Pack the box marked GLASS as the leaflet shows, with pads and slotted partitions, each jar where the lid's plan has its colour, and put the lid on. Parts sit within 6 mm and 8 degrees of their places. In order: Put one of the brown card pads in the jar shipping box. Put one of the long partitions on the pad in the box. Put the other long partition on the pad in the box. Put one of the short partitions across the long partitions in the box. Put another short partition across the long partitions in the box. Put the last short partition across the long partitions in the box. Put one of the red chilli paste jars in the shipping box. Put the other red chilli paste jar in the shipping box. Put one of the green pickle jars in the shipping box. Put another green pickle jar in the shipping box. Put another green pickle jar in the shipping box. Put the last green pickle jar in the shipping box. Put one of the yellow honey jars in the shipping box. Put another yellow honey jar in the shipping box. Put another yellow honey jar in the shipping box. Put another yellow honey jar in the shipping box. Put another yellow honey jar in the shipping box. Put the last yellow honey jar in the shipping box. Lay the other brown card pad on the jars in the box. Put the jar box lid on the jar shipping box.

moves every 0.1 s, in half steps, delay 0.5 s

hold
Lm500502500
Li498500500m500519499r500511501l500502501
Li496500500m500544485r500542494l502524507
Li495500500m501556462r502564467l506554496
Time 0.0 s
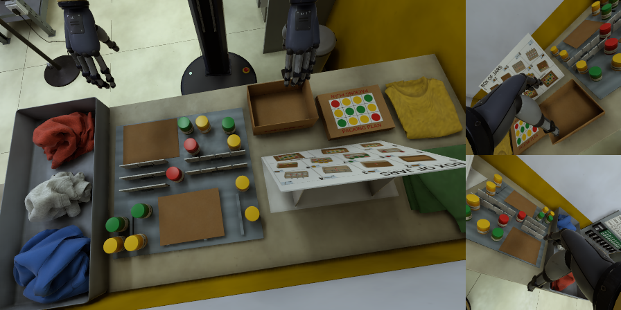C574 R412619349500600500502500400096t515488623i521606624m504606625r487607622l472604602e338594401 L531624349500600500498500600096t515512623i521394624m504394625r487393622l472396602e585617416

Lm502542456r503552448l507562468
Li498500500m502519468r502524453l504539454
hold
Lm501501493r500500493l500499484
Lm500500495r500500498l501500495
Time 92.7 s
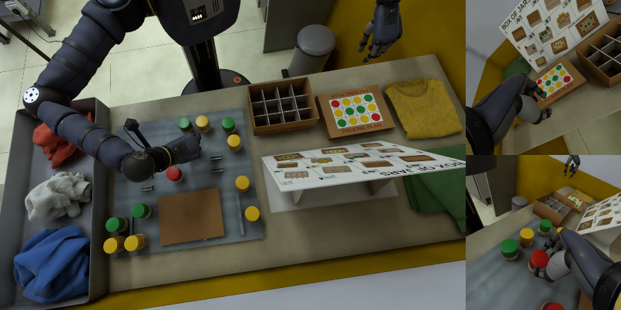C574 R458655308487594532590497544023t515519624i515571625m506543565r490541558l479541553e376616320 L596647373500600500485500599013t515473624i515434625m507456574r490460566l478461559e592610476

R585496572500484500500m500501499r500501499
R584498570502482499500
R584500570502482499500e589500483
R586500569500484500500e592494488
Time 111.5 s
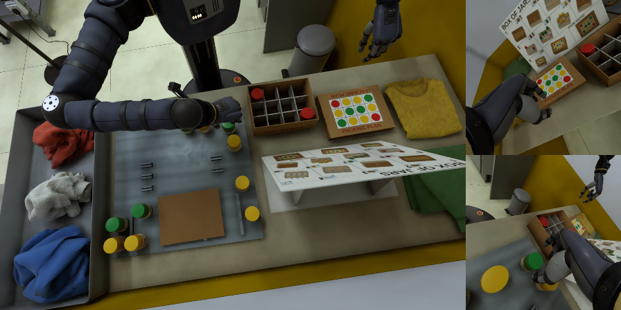C574 R487660327502600502579497561043t515507624i515586625m506544574r490540566l479540559e390616314 L597647373500600500485500599013t515473624i515434625m507456574r490460566l478461559e592610476

R500528500502502499500t500513500i500486500
R500532500t500512500
R500526500t500510500i500495500
R500516500t500507500i500496500
Rt500499500i500498500
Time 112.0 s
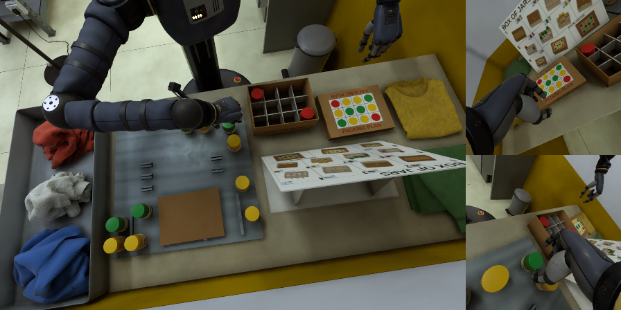C574 R487661327502600502579497561041t515508624i515585625m506544574r490540566l479540559e391616314 L597647373500600500485500599013t515473624i515434625m507456574r490460566l478461559e592610476

Rt501503499i501492499m500500498r500500498l500500499
Rt501509498i502486497m500500497r500500497l500500497
R500502500t501512498m500500497
Rt500514497i501485497m500500497r500500497
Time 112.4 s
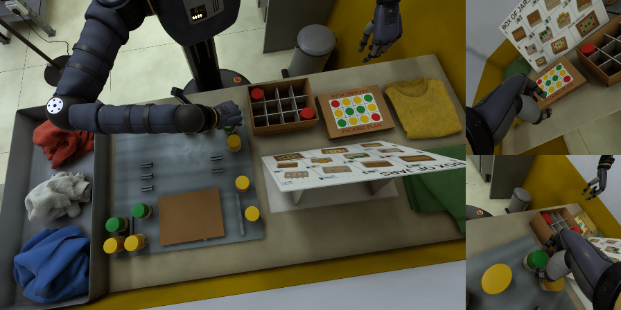C574 R487667327503600502580497561025t515519625i515574625m506544574r490540566l479540559e390619314 L597647373500600500485500599013t515473624i515434625m507456574r490460566l478461559e592610476

Rt501514498m500500497r500500497l501501498
Rm500500497l501501498
R500498500m500500497r500500497l501501498
R500482500500498500500m500500497r500500497l500500498
R502460499500494500500
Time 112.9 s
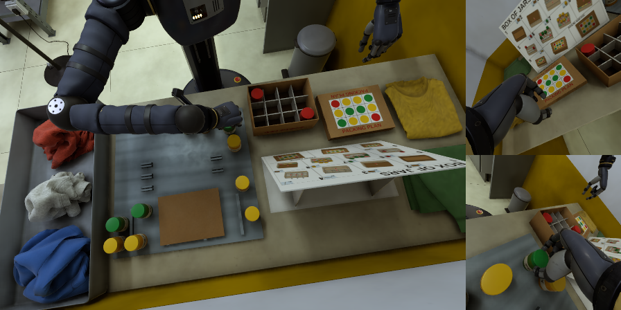C574 R487667327503600502580497561024t515519624i516572625m506544571r490540563l479540557e390619314 L597647373500600500485500599013t515473624i515434625m507456574r490460566l478461559e592610476

R510436503499492498500m500500497r500501497l500500498e514468492
R519420509500490500500
R540422518500486500500
R560434526500484500500i502487497m500501498r499501499l500501499
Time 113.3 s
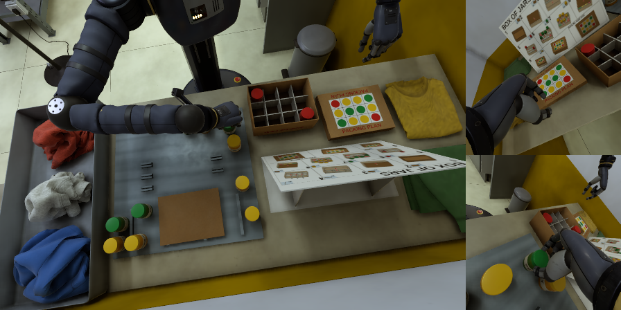C574 R487666327502600502579497561024t515519624i515571625m506544567r490540560l479541554e390618314 L597647373500600500485500599013t515473624i515434625m507456574r490460566l478461559e592610476

R578458533500484500500
R588478538500486500500e598486489
R592492540500488500500r500502499l500500499e603490496
R589498539500490500500e598492504 Le498494501
